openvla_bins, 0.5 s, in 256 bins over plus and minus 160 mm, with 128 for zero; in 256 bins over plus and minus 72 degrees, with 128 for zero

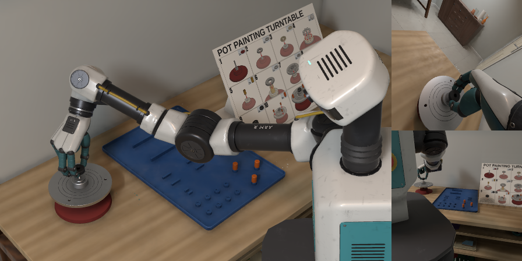R -292 93 1610, 0 79 61, -47 54 -70, 24, tips 15 26 124, 24 65 125, 6 65 125, -10 42 56, -22 42 51. Base. Camera 1930, 0 -79 -62

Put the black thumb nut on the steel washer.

128 135 134 128 128 128 25 128 128 128 128 128 128 128 128 128 128 128 128 128 128 128 128 128 128
